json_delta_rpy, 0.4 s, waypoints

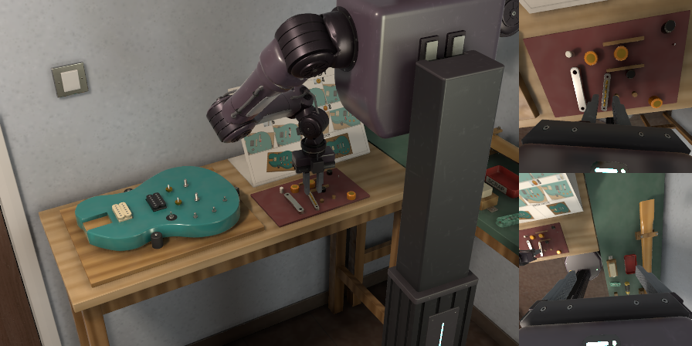R 377 -347 408, 0 0 -100, 0 -100 0, 110. L 370 57 55, 0 0 -100, -14 -99 0, 25. Base. Camera -990 733 1045, 80 -30 -52, -37 -93 -3

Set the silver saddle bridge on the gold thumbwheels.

{"right": {"position": {"x": 0.1, "y": -0.2, "z": -0.1}, "rotation": {"roll": -0.1, "pitch": -0.1, "yaw": 0.0}}, "left": {"position": {"x": 10.9, "y": -2.0, "z": -27.9}, "rotation": {"roll": -0.3, "pitch": -0.1, "yaw": -0.4}}}
